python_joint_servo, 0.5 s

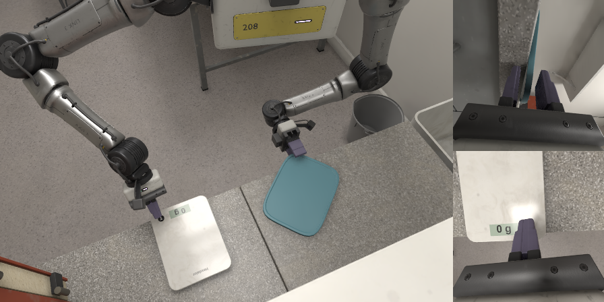R joints 15 75 -55 122 27 -37 -135, 392 -353 945, 54 20 -82, 36 -93 0, 0. L joints -4 20 -81 96 -89 -97 14, 234 75 875, 96 27 0, 0 0 100, 26. Torso joints 488. Base. Camera 700 -162 1760, -50 1 -87, 10 99 -4
right.servo_j([0.257, 1.313, -0.968, 2.125, 0.477, -0.651, -2.361])
right.gripper.move(0.000)
left.servo_j([-0.064, 0.344, -1.409, 1.677, -1.550, -1.695, 0.247])
left.gripper.move(0.026)
torso.move(0.488)
base.move(0.000, 0.000, 0.000)

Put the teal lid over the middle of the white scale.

right.servo_j([0.191, 1.620, -0.950, 2.364, 0.407, -0.573, -2.148])
left.gripper.move(0.008)
